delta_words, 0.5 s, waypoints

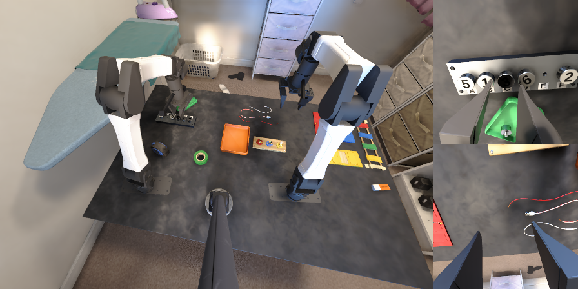R 324 501 477, -1 100 1, -100 -1 8, 75. L -194 584 505, 1 100 3, -89 0 45, 41. Camera 1368, 0 87 50, 100 0 0

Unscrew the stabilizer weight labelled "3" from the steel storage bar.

R right 0 L down 6 near 2 cw 64 tipleft 2
